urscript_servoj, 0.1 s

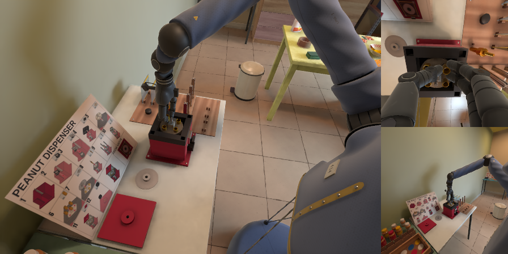R joints 130 19 -125 104 -64 30 -115, 748 -69 168, 2 -5 -100, 25 -97 5, 6, tips 0 -14 176, 15 14 177, -15 14 178. Torso joints 498. Base. Camera 402 451 788, 28 -61 -74, -89 -46 5
servoj([2.2735, 0.3330, -2.1902, 1.8225, -1.1143, 0.5235, -2.0010])
rq_move(245)
set_thumb([0.000, -0.014, 0.176])
set_index([0.015, 0.014, 0.177])
set_middle([-0.015, 0.014, 0.178])
set_torso([0.498])
set_base([0.000, 0.000, 0.0000])

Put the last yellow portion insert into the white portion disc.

servoj([2.2682, 0.3342, -2.1911, 1.8248, -1.1114, 0.5165, -1.9988])
rq_move(255)
set_thumb([0.000, -0.008, 0.174])
set_index([0.015, 0.010, 0.176])
set_middle([-0.015, 0.007, 0.175])
set_base([0.000, 0.000, 0.0001])
